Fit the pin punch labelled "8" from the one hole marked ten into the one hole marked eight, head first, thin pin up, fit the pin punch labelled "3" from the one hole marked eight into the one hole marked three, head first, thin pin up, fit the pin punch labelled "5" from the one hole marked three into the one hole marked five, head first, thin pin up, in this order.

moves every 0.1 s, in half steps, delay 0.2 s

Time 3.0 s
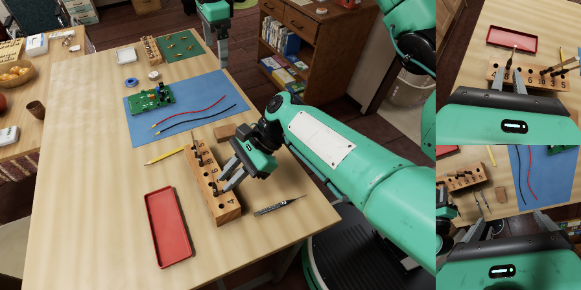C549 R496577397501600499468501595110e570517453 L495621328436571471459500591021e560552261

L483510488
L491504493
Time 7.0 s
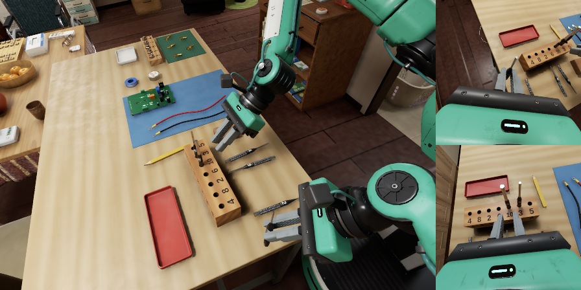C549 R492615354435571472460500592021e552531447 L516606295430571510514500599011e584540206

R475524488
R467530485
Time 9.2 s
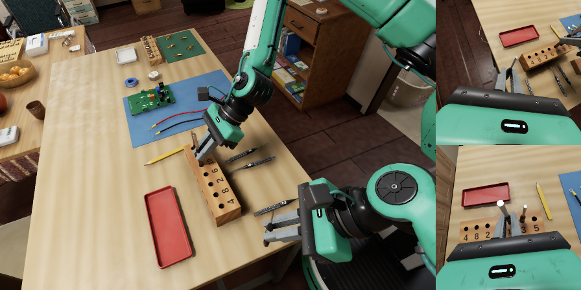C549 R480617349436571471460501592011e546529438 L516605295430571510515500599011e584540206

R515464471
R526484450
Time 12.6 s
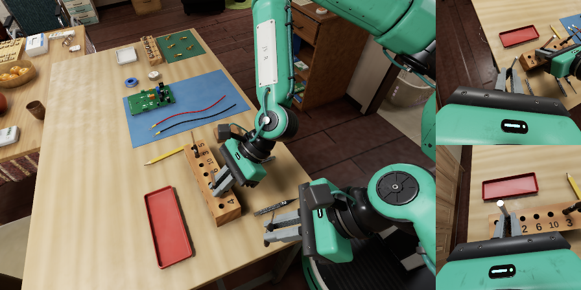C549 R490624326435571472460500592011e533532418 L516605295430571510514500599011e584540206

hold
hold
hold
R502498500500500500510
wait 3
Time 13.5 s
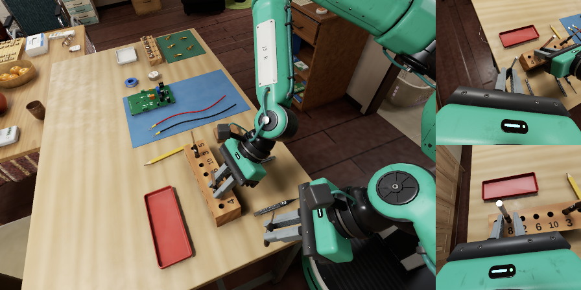C549 R490624326435571472460500592021e533532418 L516605295430571510514500599011e584540206

R533482513
R546474520
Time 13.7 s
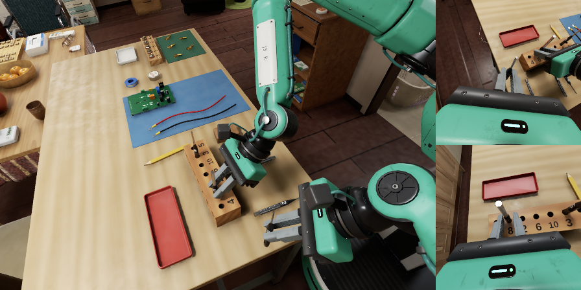C549 R490624326435571472460500592021e533532418 L516605295430571510514500599011e584540206

R548470526
R533472537
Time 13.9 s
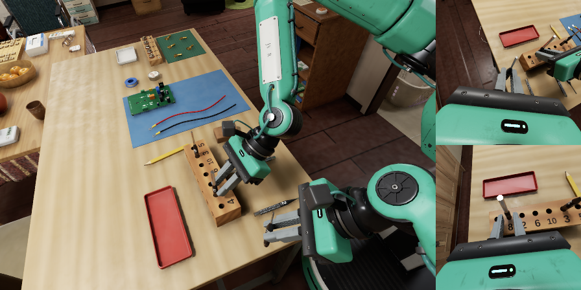C549 R493622327435571472460500592021e534531420 L516605295430571510515500599011e584540206

R512478549
R488486563
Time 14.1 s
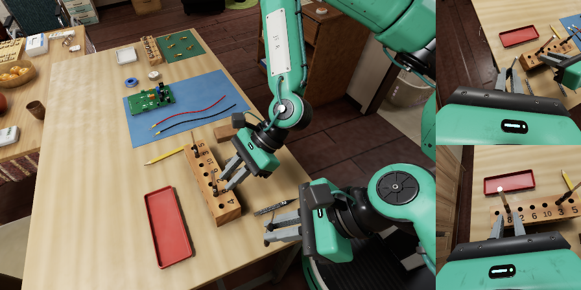C549 R498619330435571471460500592021e537530423 L516605295430571510515500599011e584540206

R473490574
R467490581
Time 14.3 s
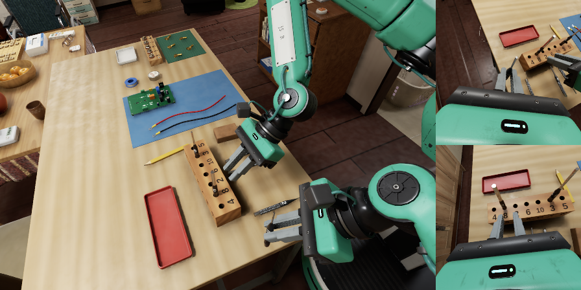C549 R500617335435571471460500592021e540529429 L517605295430571510515500599011e584540206

R467490581
R470492570
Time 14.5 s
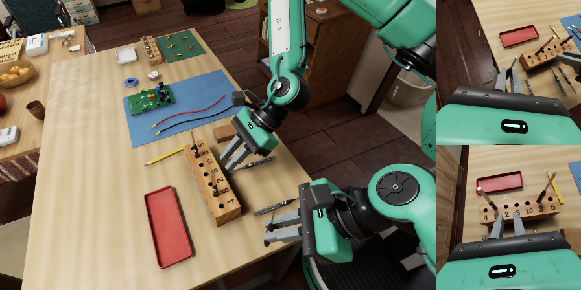C549 R497616343435571471460500592021e545530437 L516605295430571510515500599011e584540206

R477492556
R485494539
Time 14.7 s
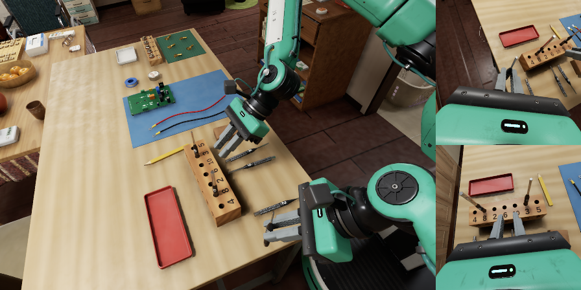C549 R493615351435571471460501592021e550532446 L516605295430571510515500599011e584540206

R490496525
R497498512
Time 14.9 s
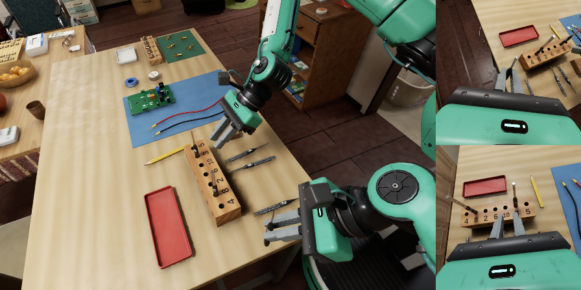C549 R490615358436571471460501591021e555533451 L516605295430571510515500599011e584540206

hold
R502496500
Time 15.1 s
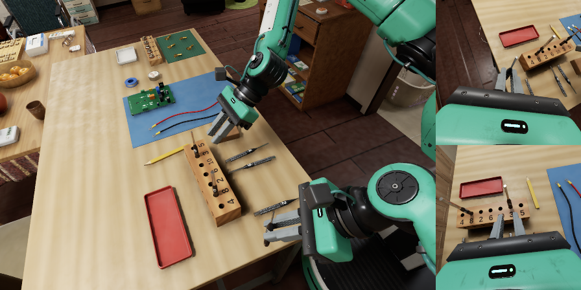C549 R489615360436571471460501592021e556534453 L516605295430571510515500599011e584540206

R502496498
R498500498
R487512493
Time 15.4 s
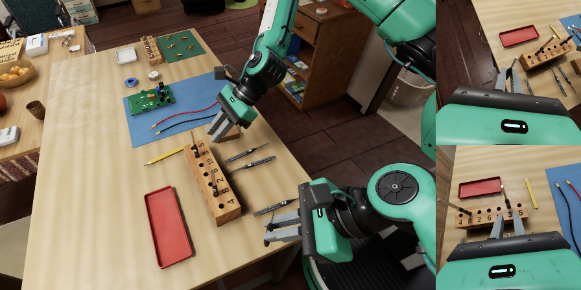C549 R489615361436571471460501592021e557534453 L516605295430571510514500599011e584540206

R475524488
R469528483
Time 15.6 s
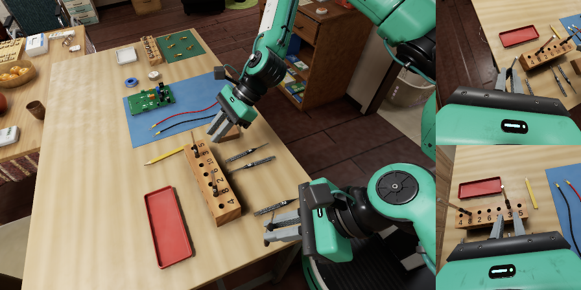C549 R488615361435571471460500592021e557534453 L516605295430571510514500599011e584540206

R471524483
R473518486
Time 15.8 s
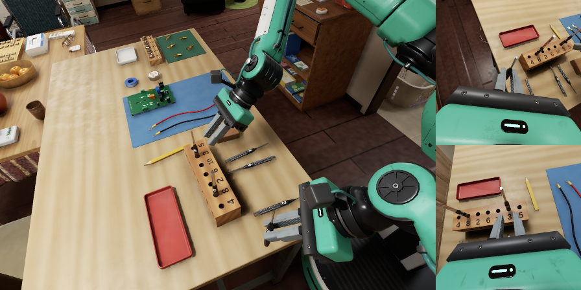C549 R486617360435571472460500592021e554534451 L517605295430571510514500599011e584540206

R475514488
R479512488
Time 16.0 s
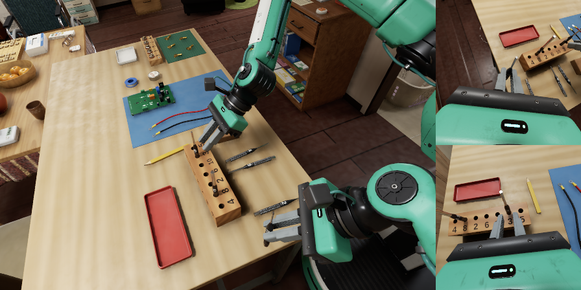C549 R482620358436571472460500592021e550535448 L516606295430571510514500599011e584540206

R483508490
R490504495
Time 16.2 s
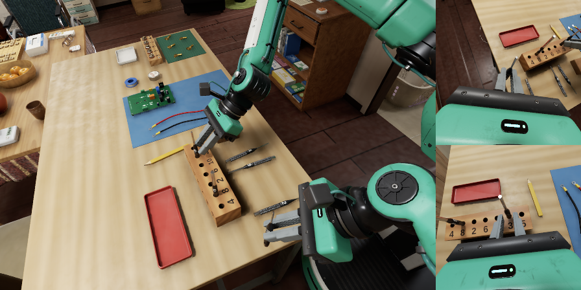C549 R479622357435571472460500592021e548536445 L516605295430571510514500599011e584540206

hold
hold
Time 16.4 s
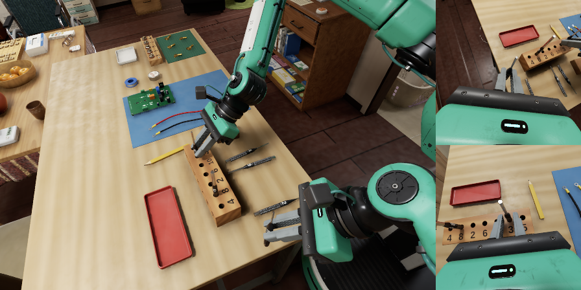C549 R477623356435571472460500592021e546536444 L516605295430571510514500599011e584540206

R504496498500500500479
hold
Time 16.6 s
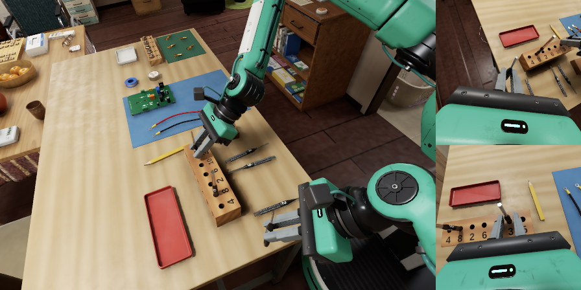C549 R476624356435571472460500592021e546536443 L516605295430571510514500599011e584540206

R502498498
hold
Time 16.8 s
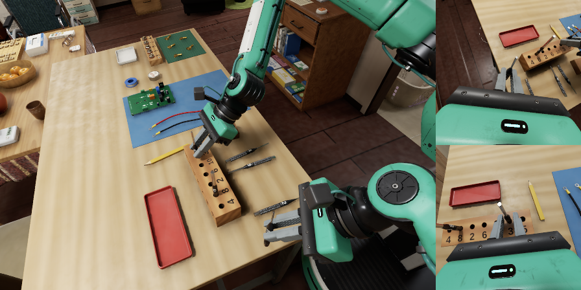C549 R476624356435571471460501592020e546536443 L516605295430571510514500599011e584540206

hold
hold
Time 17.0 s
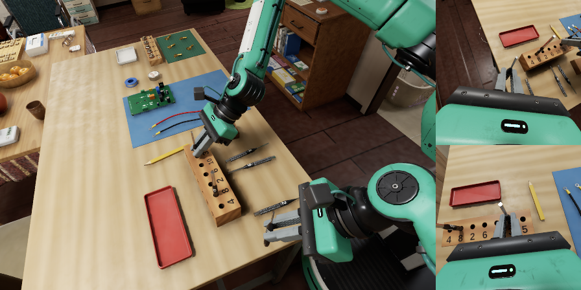C549 R476624356436571471460501592011e546536443 L516605295430571510514500599011e584540206

R502478500
R502456500 L502498502
R502436498 L494498520
